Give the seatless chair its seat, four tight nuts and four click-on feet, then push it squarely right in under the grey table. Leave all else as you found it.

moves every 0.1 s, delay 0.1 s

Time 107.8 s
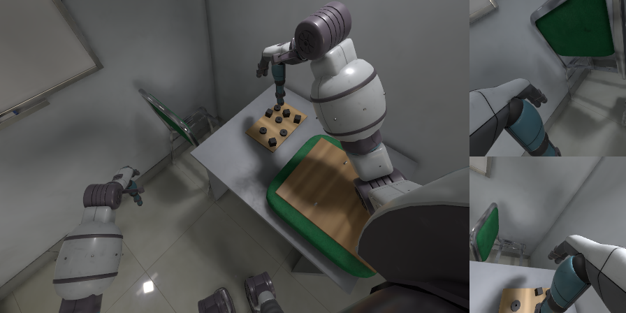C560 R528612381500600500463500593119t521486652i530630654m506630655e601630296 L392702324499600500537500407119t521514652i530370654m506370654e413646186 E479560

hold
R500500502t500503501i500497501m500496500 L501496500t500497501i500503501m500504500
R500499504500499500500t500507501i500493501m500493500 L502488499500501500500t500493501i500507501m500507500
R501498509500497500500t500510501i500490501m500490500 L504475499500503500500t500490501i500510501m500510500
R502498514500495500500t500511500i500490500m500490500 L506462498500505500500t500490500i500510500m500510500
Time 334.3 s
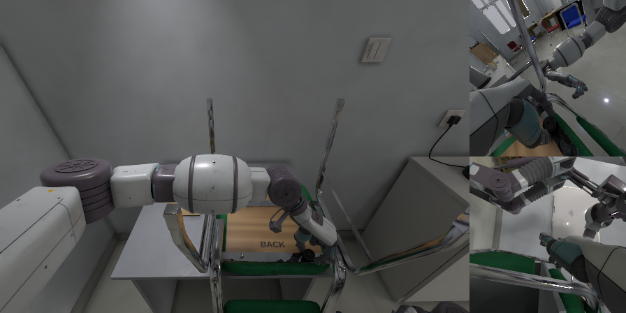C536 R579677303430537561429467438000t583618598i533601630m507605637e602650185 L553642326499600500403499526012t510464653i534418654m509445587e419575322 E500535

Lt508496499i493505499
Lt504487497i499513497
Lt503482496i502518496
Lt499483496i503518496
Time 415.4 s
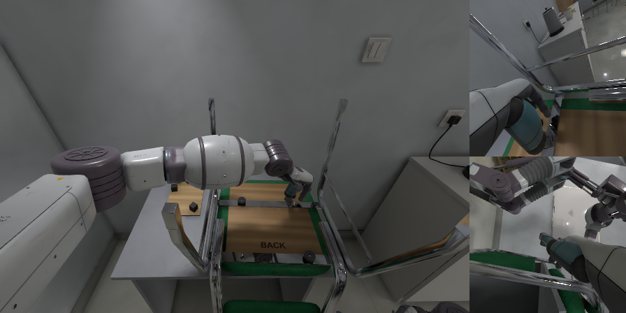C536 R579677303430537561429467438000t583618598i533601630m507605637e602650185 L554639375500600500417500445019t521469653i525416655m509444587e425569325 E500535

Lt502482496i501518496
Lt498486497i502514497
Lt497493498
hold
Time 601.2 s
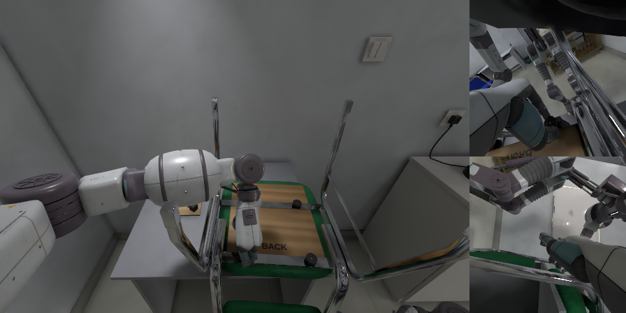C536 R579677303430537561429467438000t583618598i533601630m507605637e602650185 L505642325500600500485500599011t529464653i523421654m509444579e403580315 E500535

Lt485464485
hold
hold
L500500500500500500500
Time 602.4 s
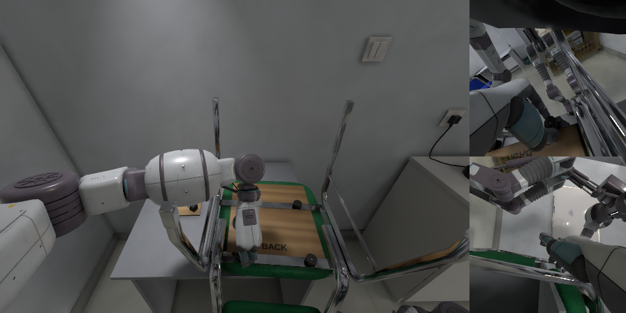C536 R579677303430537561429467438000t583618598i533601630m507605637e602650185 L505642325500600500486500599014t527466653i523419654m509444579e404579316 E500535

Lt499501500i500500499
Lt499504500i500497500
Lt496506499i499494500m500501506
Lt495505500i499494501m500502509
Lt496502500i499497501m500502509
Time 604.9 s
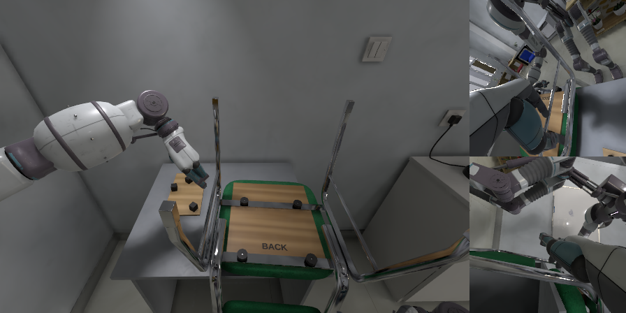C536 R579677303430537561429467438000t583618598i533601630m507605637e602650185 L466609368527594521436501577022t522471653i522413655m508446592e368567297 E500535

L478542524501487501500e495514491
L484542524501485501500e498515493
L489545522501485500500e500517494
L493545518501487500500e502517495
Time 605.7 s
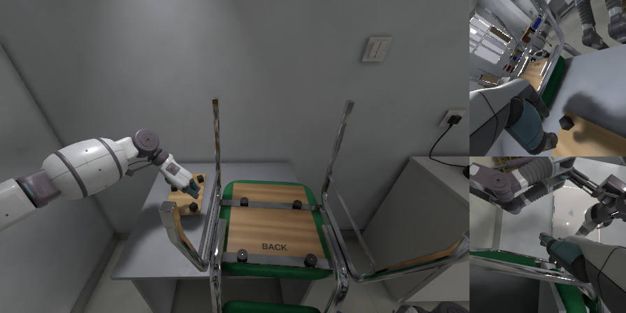C536 R579677303430537561429467438000t583618598i533601630m507605637e602650185 L453643384519594528415501553022t522471653i522413655m508446592e368579292 E500535

L501502499
hold
hold
L502507497
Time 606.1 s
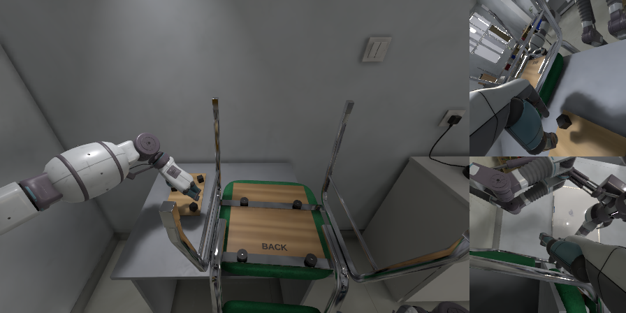C536 R579677303430537561429467438000t583618598i533601630m507605637e602650185 L454645384518594529415500552022t522471653i522413655m508446592e368580292 E500535

L503513493
L503519491
L502519493
L502520495
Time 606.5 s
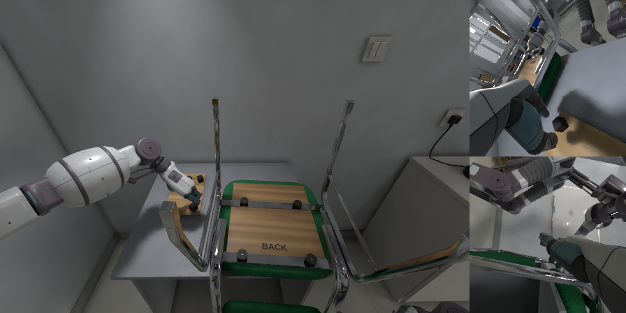C536 R579677303430537561429467438000t583618598i533601630m507605637e602650185 L455649382518594529415500552022t522471653i522413655m508446592e368583290 E500535

L501516499
L500511500e502501502
L500507500
L500503500
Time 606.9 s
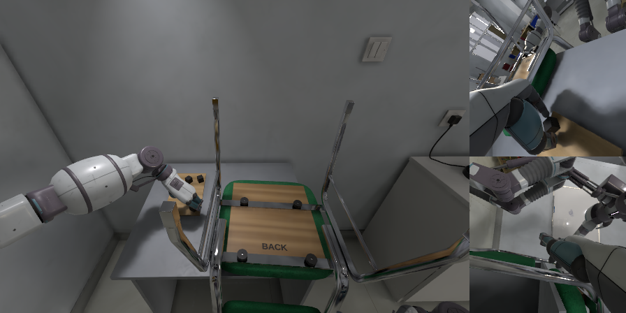C536 R579677303430537561429467438000t583618598i533601630m507605637e602650185 L455656381519594529415501552022t522471653i522413655m508446592e368585290 E500535

hold
hold
Lt500497500i501504500
Lt500493500i501508500
Lt500491500i501510500
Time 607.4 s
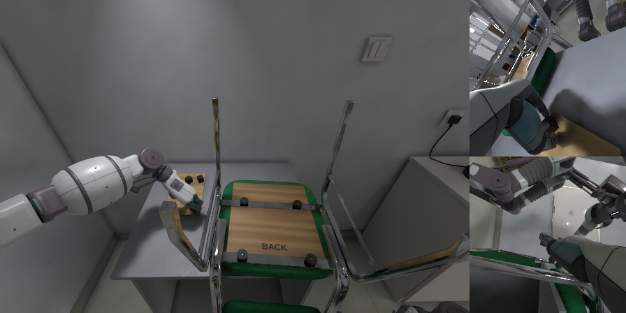C536 R579677303430537561429467438000t583618598i533601630m507605637e602650185 L455657381519594529415501552021t522471653i523414655m508446592e368585290 E500535

Lt499490500i500506500
Lt500497500i501505500
Lt501497499i501507498
Lt502487495i503518494m500500497
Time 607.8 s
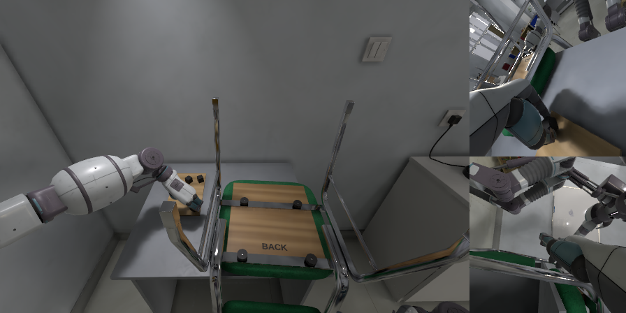C536 R579677303430537561429467438000t583618598i533601630m507605637e602650185 L455657381519594529415500552009t521463654i523421656m508446592e368585290 E500535

Lt503475491i504526490m501500496
Lt503472490i504526489m501500496
Lt503472491i505527490m500500496
Lm500500496
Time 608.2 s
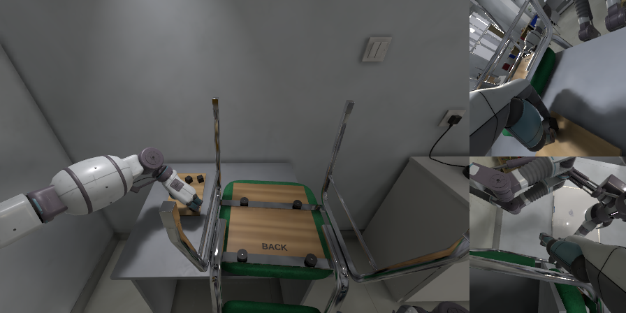C536 R579677303430537561429467438000t583618598i533601630m507605637e602650185 L455657381519594529415500552008t521463653i524424654m509446589e368585290 E500535

Lm500500496
Li502527489m500500496
L500497500
L500489500t507473491m500500496
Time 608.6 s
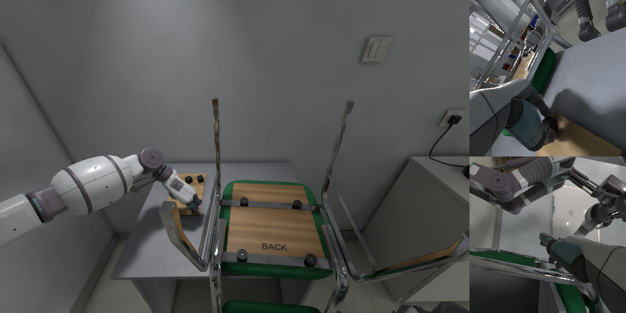C536 R579677303430537561429467438000t583618598i533601630m507605637e602650185 L455657381519594529415501552007t519462653i526424655m509446584e368585290 E500535

L501476500
L503463501500499500500
L506452502t505473491i505526490m500499498e495480505
L509447502499499500500e496477506
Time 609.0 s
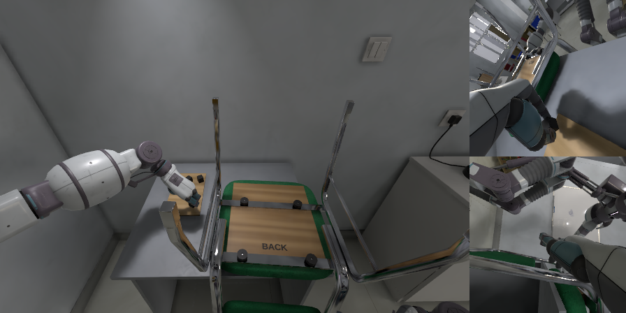C536 R579677303430537561429467438000t583618598i533601630m507605637e602650185 L456648381518594530414500552008t522463653i524424655m509446580e367582290 E500535

L511446502499499500500e498477507
L512445502500498500500e500479508
L512446502e502480509
L512446502500499500500e503479510
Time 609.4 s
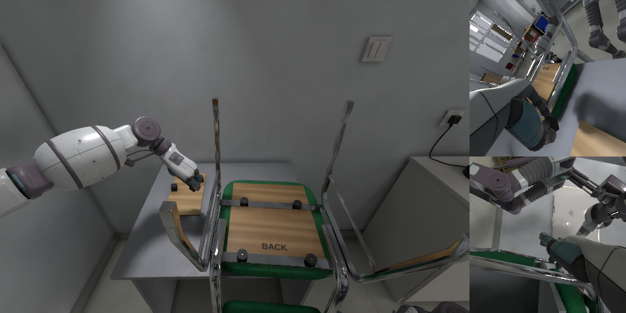C536 R579677303430537561429467438000t583618598i533601630m507605637e602650185 L460625382518594530413500550008t521463653i526424655m509445578e366573293 E500535

L513445502499499500500e504478510
L513445502499498500500e505477510
L513446503500498500500e506477510
L514447502500498500500e508478511
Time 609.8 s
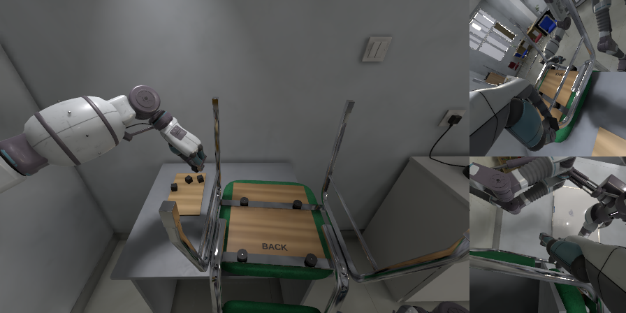C536 R579677303430537561429467438000t583618598i533601630m507605637e602650185 L465603383517594530412500548008t521463653i526424655m509445578e367563297 E500535

L519451501500496500500e509480511
L526455501500493500500t506473491i502525490e511479512
L535462501500490500500e514480514
L543466500500487500500e517480515
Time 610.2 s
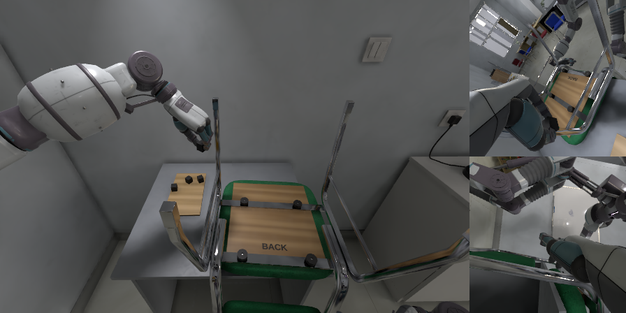C536 R579677303430537561429467438000t583618598i533601630m507605637e602650185 L473582384514594531409500542008t522463653i526424655m509445578e371555302 E500535

L548471500500485499500e520481516
L550473501500486499500e523480517
L551476502500489499500e528481519
L552477504501493500500e534481521
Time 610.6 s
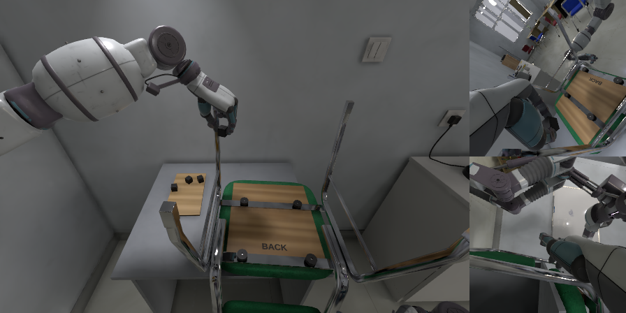C536 R579677303430537561429467438000t583618598i533601630m507605637e602650185 L491569384508594533403500524008t522463653i526424655m509445578e380546309 E500535

L552478505501496500500e538484521
L552480505501497500500e540485520
L552480505501497499500e542484519
L552480505501498499500t506473491e543482517
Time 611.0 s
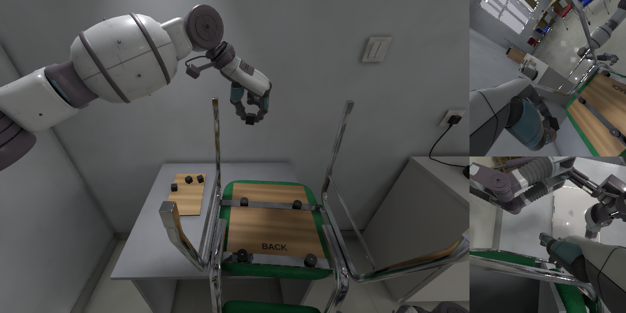C536 R579677303430537561429467438000t583618598i533601630m507605637e602650185 L513560386505594533401500516008t522463653i526424655m509445578e395539318 E500535

L552480505500498499500e545481515
L552479506501498500500
L552480506501497500500
L552481505
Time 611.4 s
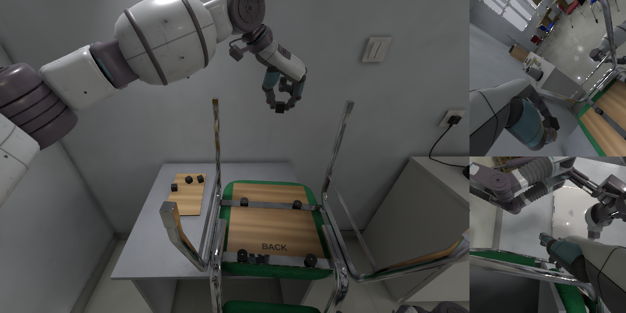C536 R579677303430537561429467438000t583618598i533601630m507605637e602650185 L534552389504594533401500513008t524463653i526424655m509445578e414531324 E500535

L552480505501498499500e548481506
L552479506501497499500
L552480506501497500500
L553480505501498500500
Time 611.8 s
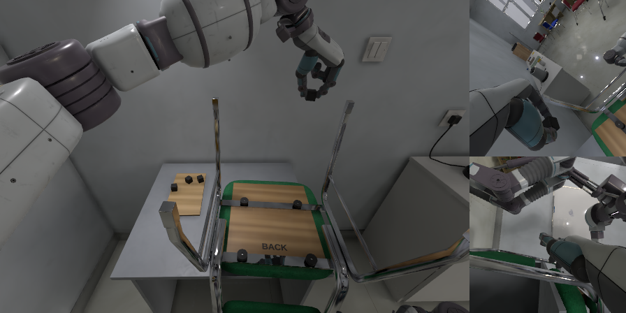C536 R579677303430537561429467438000t583618598i533601630m507605637e602650185 L556543392503594533400500509008t524463653i526424655m509445578e435523327 E500535

Re500500499 L550483505501498500500e552482496
L544487505501498500500e546478492
L533493504e533479491
L520498503501499499500e519485494
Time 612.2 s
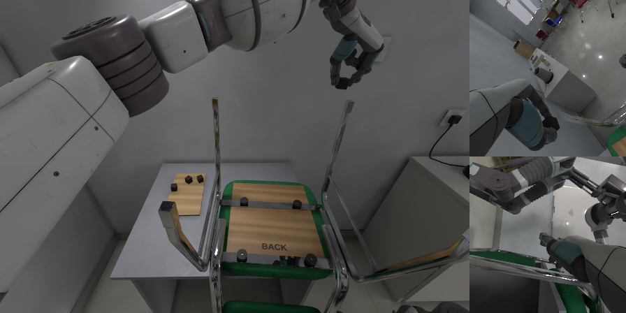C536 R579677303430537561429467438000t583618598i533601630m507605637e602650185 L576536394502594533400500506008t524463653i526424655m509445578e458515326 E500535

L508501502e505493497
L502502502e500498499
hold
hold
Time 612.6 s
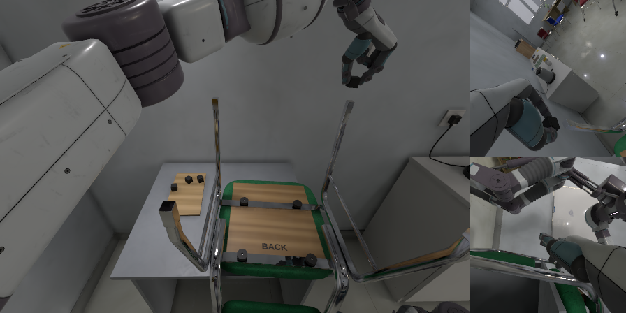C536 R579677303430537561429467438000t583618598i533601630m507605637e602650185 L582536395502594534400500505008t524463653i526424655m509445578e464511324 E500535

hold
L500501499t506473491
L501503499500499500500
L502505499500498500500
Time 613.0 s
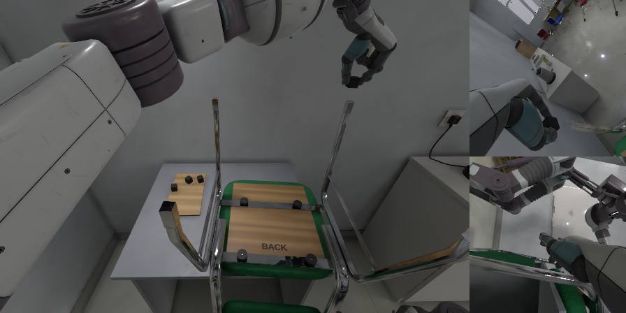C536 R579677303430537561429467438000t583618598i533601630m507605637e602650185 L582536395502594534400500505008t524463653i526424655m509445578e463511324 E500535

L503505498e499497499
L503505498500499500500e498494498
L502505498500498500500
L502505498
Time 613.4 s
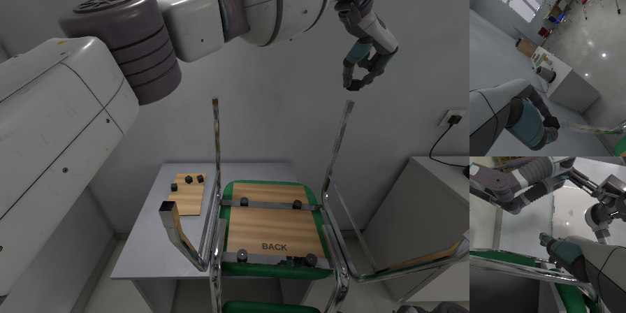C536 R579677303430537561429467438000t583618598i533601630m507605637e602650185 L583538394501594534400500503008t526463653i526424655m509445578e463510324 E500535

L502506498500499500500
L502506498500499500500e499495499
L502506498500498500500
L501505499
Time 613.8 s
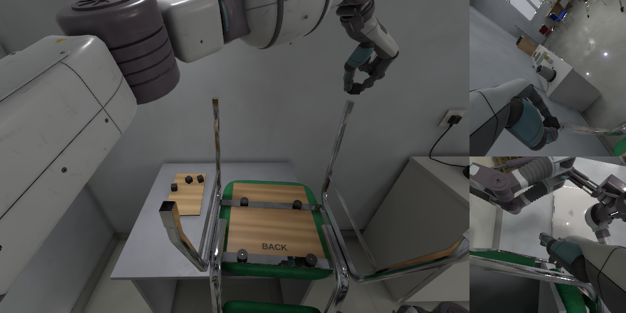C536 R579677303430537561429467438000t583618598i533601630m507605637e602650185 L584540393501594534400500501008t526463653i526424655m509445578e463509324 E500535

L501505499
L500506501t503473491i502526490
L500506501
L500506500
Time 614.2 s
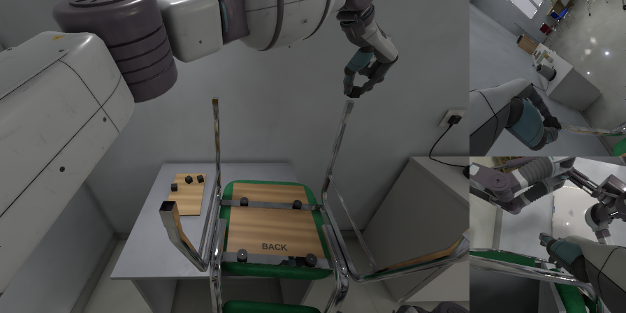C536 R579677303430537561429467438000t583618598i533601630m507605637e602650185 L585542393500594534400500499008t526463653i525424655m509445578e462509324 E500535

L500506499
L500506500t502474491i504525491
L500506501
L500506501
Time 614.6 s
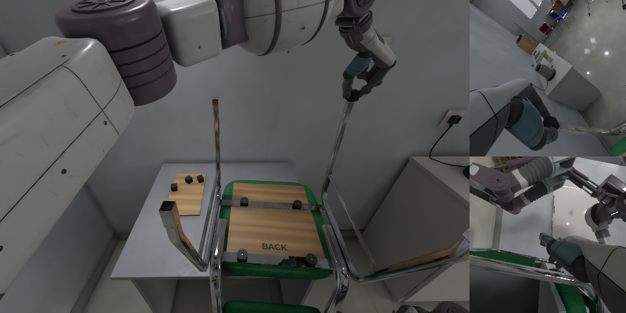C536 R579677303430537561429467438000t583618598i533601630m507605637e602650185 L585545393500594534400500500008t526463653i524424655m509445578e462511324 E500535

L500506500
L500506499t502476492i504524491
L500509500
L500511501500500501500
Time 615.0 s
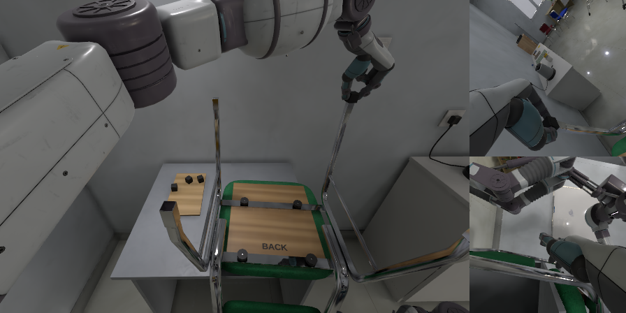C536 R579677303430537561429467438000t583618598i533601630m507605637e602650185 L585546393500594535400501500008t524462653i523424655m509445578e461512325 E500535

L501500501500500500500i504524491
hold
L500501502t501477492i504525490
hold
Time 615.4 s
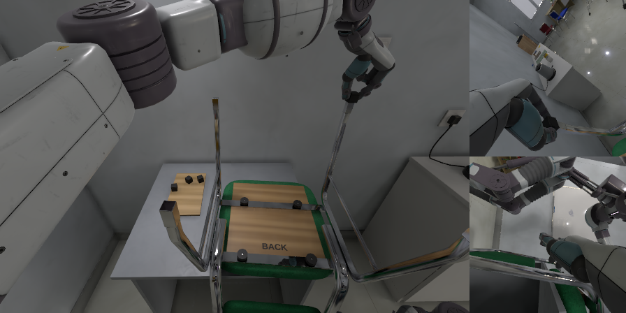C536 R579677303430537561429467438000t583618598i533601630m507605637e602650185 L585546393501594535400501500008t523462653i524424655m509445578e461512325 E500535

hold
hold
L500501501500499501500t502473491i505526490
L500503501500496501500i505527489
